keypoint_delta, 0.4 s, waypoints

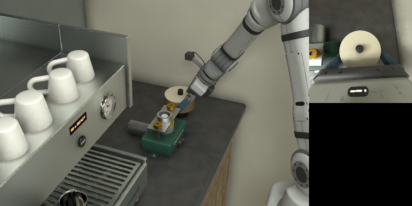R 93 810 1272, -54 82 20, 36 0 93, 110. Base. Camera 864, 0 54 84, 100 0 0

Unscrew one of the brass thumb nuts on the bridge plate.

R519460485499502518516503500 B500500500
